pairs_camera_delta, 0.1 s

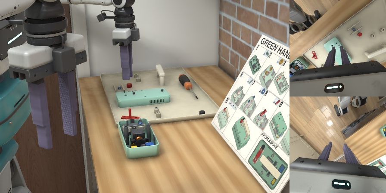R -151 66 787, 3 93 36, 57 -31 76, 49. L -59 -74 1540, 4 94 35, 26 -35 90, 21. Base. Camera 574, -3 -93 -36

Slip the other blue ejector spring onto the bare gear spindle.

R: position x=+0 y=+0 z=+0 rotation rx=-0.1 ry=+0.0 rz=+0.0 | L: position x=-9 y=-20 z=+52 rotation rx=+0.2 ry=-12.2 rz=-4.5 grip=+3 | base forward=+0 left=+0 turn_left=+0.0
